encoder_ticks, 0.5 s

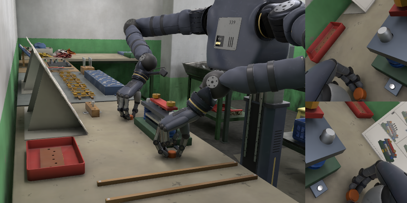R joints 80 55 -116 129 22 -56 81, 427 -156 15, 0 0 -100, 94 33 0, 17, tips 15 30 124, 24 62 125, 7 62 125, -10 40 66, -21 39 59. L joints 55 67 -82 118 47 -42 33, 468 224 15, 0 0 -100, -85 52 0, 20, tips 15 -29 125, 24 -63 125, 6 -64 125, -10 -40 66, -21 -39 59. Torso joints 728. Base. Camera 917 945 352, -46 -86 -23, -89 46 3
2958,2669,729,3515,2302,1411,2975,17,15,30,124,24,62,125,7,62,125,-10,40,66,-21,39,59,2679,2807,1113,3391,2579,1569,2423,20,15,-29,125,24,-63,125,6,-64,125,-10,-40,66,-21,-39,59,728,0,0,2048

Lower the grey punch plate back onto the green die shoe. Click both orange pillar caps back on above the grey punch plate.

3000,2675,723,3541,2338,1398,2968,1,16,45,120,23,56,123,5,54,122,-10,40,59,-20,39,55,2700,2821,1123,3415,2609,1546,2414,2,16,-45,120,23,-58,123,5,-56,122,-10,-40,60,-20,-39,55,726,0,0,2048
